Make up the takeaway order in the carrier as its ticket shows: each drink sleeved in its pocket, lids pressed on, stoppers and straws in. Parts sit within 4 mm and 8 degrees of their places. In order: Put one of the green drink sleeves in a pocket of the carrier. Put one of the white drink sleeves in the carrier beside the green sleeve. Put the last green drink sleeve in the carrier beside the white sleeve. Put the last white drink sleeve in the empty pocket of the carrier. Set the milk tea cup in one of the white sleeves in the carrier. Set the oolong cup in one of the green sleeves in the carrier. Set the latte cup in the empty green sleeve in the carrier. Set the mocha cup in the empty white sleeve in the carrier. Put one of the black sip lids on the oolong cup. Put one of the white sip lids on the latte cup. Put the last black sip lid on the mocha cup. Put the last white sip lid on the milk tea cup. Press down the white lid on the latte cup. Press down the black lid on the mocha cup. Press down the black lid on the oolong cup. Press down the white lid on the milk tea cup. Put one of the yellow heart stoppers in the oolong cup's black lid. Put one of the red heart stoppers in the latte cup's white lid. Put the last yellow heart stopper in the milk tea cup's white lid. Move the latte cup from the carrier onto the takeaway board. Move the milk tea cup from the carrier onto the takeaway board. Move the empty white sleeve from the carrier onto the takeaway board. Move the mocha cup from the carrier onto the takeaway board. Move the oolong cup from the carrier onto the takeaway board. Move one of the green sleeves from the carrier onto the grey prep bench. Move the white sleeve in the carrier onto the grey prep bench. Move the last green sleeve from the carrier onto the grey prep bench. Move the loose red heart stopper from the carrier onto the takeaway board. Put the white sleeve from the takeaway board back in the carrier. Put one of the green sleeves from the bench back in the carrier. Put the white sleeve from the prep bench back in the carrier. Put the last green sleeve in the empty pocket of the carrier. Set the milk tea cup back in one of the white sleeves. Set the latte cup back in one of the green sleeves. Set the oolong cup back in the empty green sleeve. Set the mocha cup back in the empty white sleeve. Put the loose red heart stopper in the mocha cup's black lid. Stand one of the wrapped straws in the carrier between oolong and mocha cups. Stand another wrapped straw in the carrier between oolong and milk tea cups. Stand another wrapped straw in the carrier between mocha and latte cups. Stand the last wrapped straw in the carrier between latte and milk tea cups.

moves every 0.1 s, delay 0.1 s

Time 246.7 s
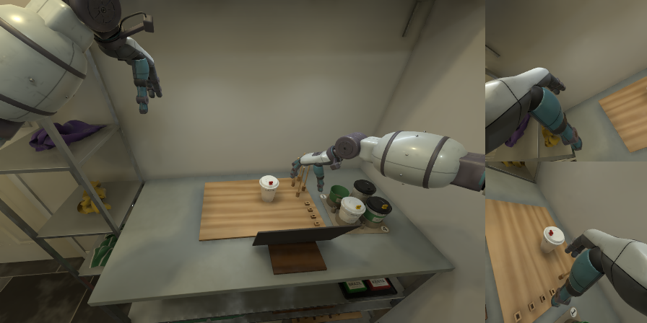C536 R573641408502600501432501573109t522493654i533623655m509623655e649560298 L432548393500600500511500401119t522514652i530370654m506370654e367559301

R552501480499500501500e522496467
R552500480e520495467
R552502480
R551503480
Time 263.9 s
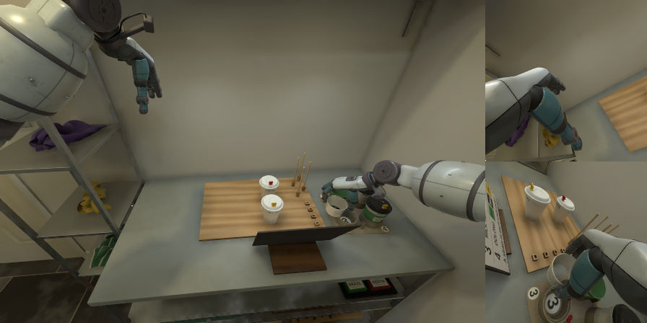C536 R600662395500600500427501568074t521510653i534605654m509605654e658564282 L432548393500600500511500401119t522514652i530370654m506370654e367559301

R446504514e481505529
R447506513e479506530
R451507512500500500500
R459508512
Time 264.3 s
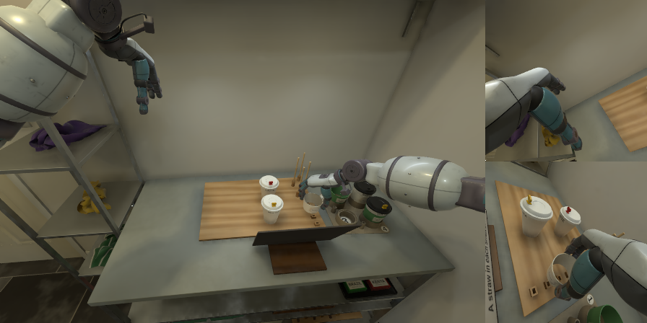C536 R576664401501600499427501568075t521510653i534605654m509606654e650566295 L432548393500600500511500401119t522514652i530370654m506370654e367559301

R474513507
R488513503
R497508501
hold
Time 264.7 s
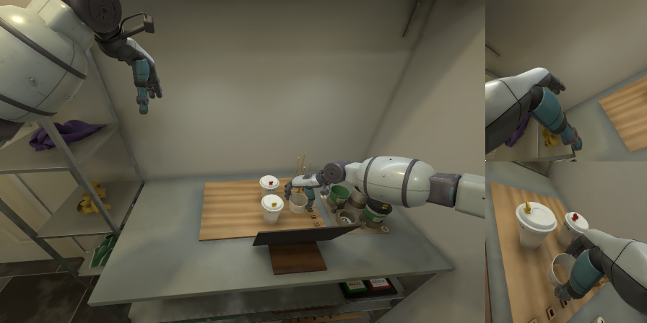C536 R564668405501600499427501568075t521510653i534605654m509606654e643570302 L432548393500600500511500401119t522514652i530370654m506370654e368559301

hold
hold
hold
hold
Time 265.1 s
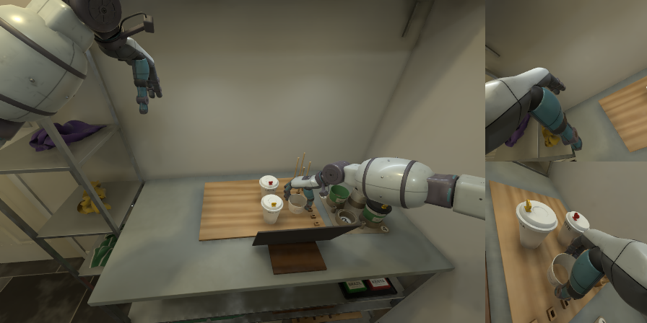C536 R564669405501600500427501568075t521510653i534605654m509606654e643570303 L432548393500600500511500401119t522514652i530370654m506370654e367559301

hold
hold
R499505500
R499509500
R499509500
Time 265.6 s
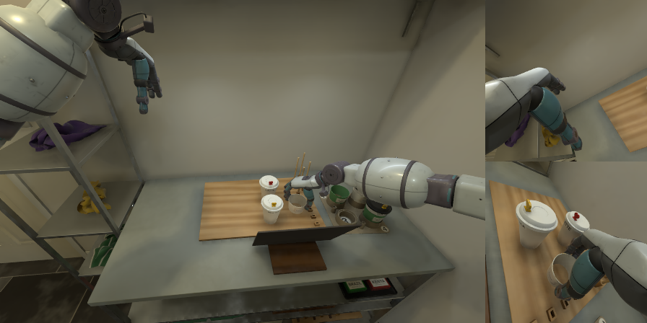C536 R564670405501600500427501568075t521510653i534605654m509606654e642570303 L432548393500600500511500401119t522514652i530370654m506370654e367559301

R500506501
hold
hold
hold
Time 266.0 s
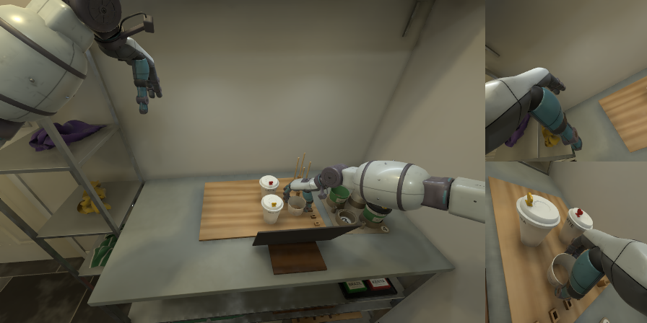C536 R563673405501600500427501568075t521510653i534605654m509606654e642572303 L432548393500600500511500401119t522514652i530370654m506370654e367559301

R500501500t500501500
Rt500499500i500499500
R500501500i500501500m500501500
Rt500499500
Rt500499500i500502500m500502500
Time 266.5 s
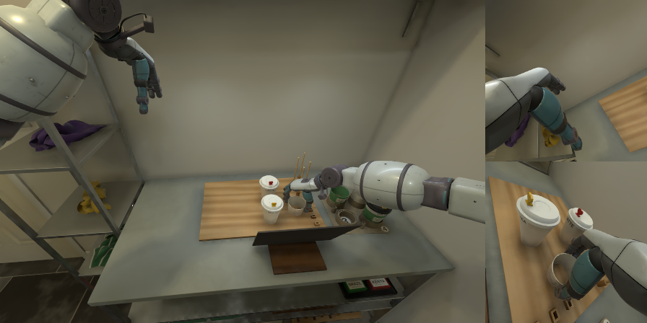C536 R563673405501600500427501568076t521509653i534605654m509606654e642572303 L432548393500600500511500401119t522514652i530370654m506370654e367559301

Rt500498500i500502500m500502500
Rt500495500i500505500m500505500
R500499500t500492500i500509500m500508500
R500491500t500490500i500511500m500510500
R500481500t500491500i500509500m500509500e505488498
R501468499501502499500
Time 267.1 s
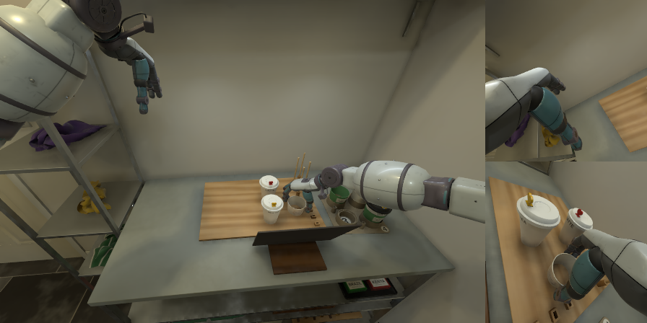C536 R563672405501600500427501568093t521501653i534615654m509615655e642571303 L432548393500600500511500401119t522514652i530370654m506370654e367559301

R502459498501504499500
R508459494501505499500
R515467490501506498500
R519480489501506498500
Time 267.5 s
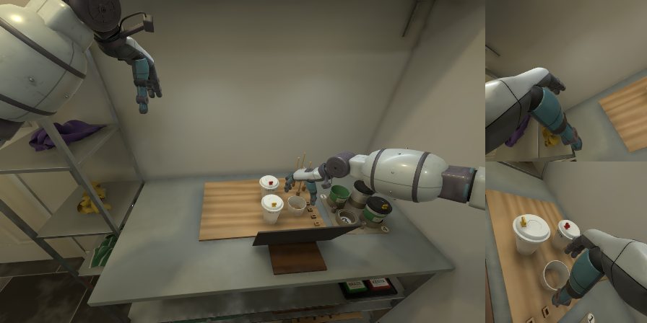C536 R565656404502600502430500572104t521495653i534620654m509620654e647564299 L432548393500600500511500401119t522514652i530370654m506370654e367559301

R518490491501505499500
R511502493501503499500
R505508497501502499500e502498497
R501507499
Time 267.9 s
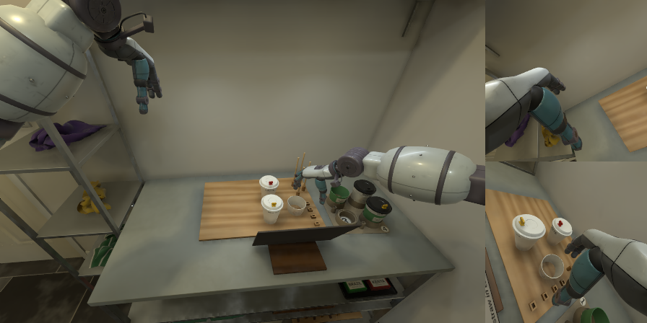C536 R572651400504600503436500577104t521495653i534620654m509620654e652561292 L432548393500600500511500401119t522514652i530370654m506370654e367559301

hold
hold
hold
hold
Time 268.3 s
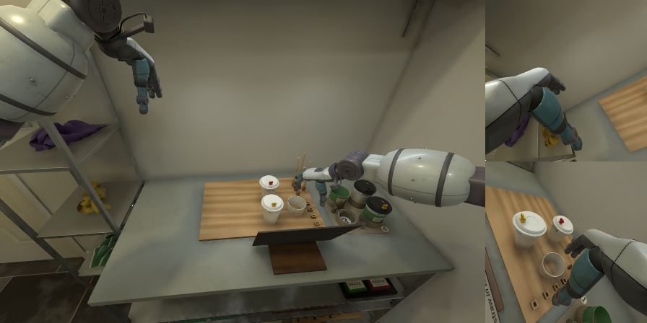C536 R573653400505600504437500577104t521495653i534620654m509620654e653560292 L432548393500600500511500401119t522514652i530370654m506370654e367559301

Ri498502500m499493499
Rt500497500i494505500m498467491
Rt501493499i492507499m498442465
Rt501492499i492507499m500446446
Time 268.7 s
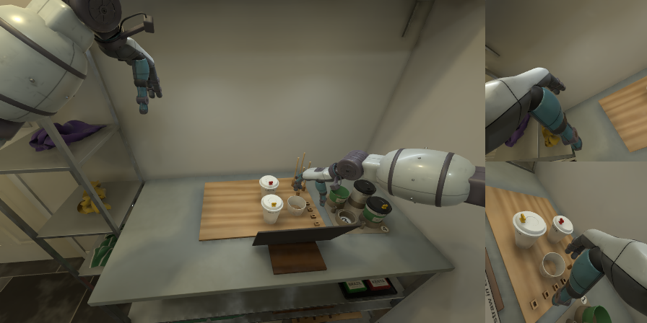C536 R573652400505600504437500577100t521495653i531623654m508608652e652560293 L432548393500600500511500401119t522514652i530370654m506370654e367559301

Ri493504499m501470455
Rm501492478
Rt500499500m501497491
Rm500500494
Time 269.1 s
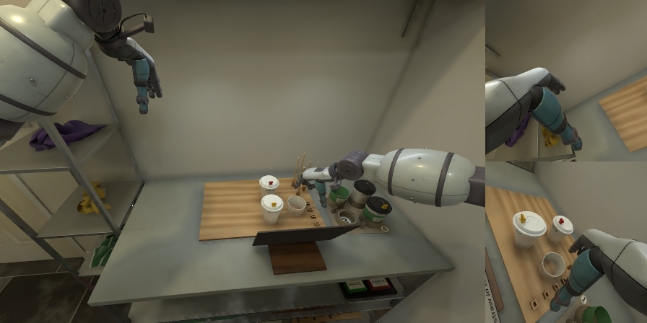C536 R573652400505600504437500577085t522487652i522629653m508555599e652560293 L432548393500600500511500401119t522514652i530370654m506370654e367559301

Rt500501500i500498500
R501498500t500505501i500495501
R502496500500501500500t500508502i500493501
R505494500t500511501i500494499
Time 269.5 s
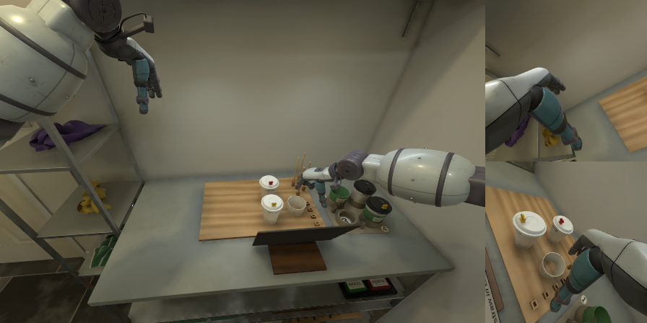C536 R573652400505600504437500577081t522487652i522622655m508555593e653560292 L432548393500600500511500401119t522514652i530370654m506370654e367559301

R507494499t500511501i500495499
R510494499501501499500t500508500i500496498
R513495499502501498500i500495499
R515496498502501498500t500502498i500492499
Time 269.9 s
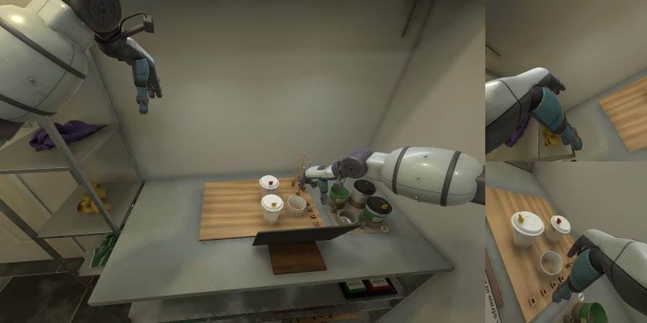C536 R576650399506600504438500578062t522502655i522613655m508555593e654559290 L432548393500600500511500401119t522514652i530370654m506370654e367559301

R517497498501502499500t500505499i500490500
R519498498501502498500t500509500i500489500
R520498498502502498500t500510500i500489500
R519498498502502498500t499511500i500489500
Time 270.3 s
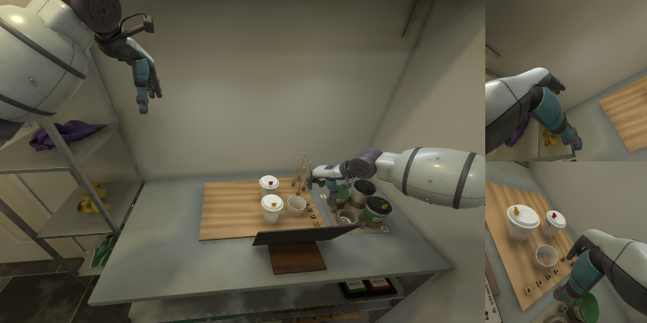C536 R583648399508599507440500580051t522507653i522602655m508555593e657558286 L432548393500600500511500401119t522514652i530370654m506370654e367559301

R520499497502502498500t499511500i500490500
R520499498502501498500t500510500i501489500
R521499498502501498500t500510500i501489500
R520499498502502498500t500510500i501490500
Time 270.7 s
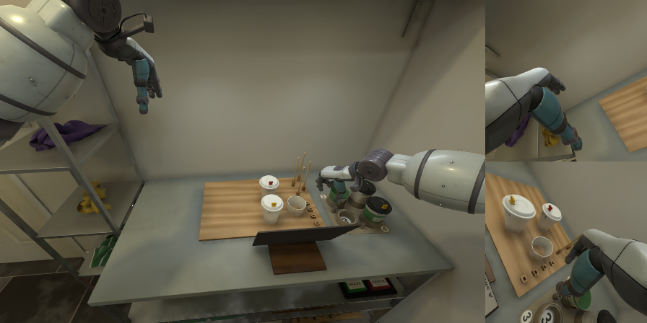C536 R592647398511599510442499581031t521520653i522589655m508555593e660558281 L432548393500600500511500401119t522514652i530370654m506370654e367559301

R520499498502502498500t500510500i500496500
R520498498502502498500t500510500i500497500
R520498498502502498500t501502499i501496499
R520499498502502498500t501512497i502484496m500500497
